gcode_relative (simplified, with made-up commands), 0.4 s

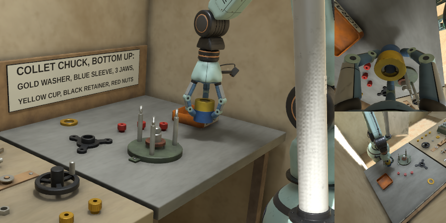R 311 -68 86, 0 1 -100, -49 87 1, 51, tips 0 -33 146, 30 16 146, -28 17 146. Base. Camera -307 941 434, 57 -77 -29, -79 -61 6

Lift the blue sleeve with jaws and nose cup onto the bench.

G91 G1 X-0.6 Y-0.1 Z-51.6 A0.0 B0.0 C0.0 S36.3
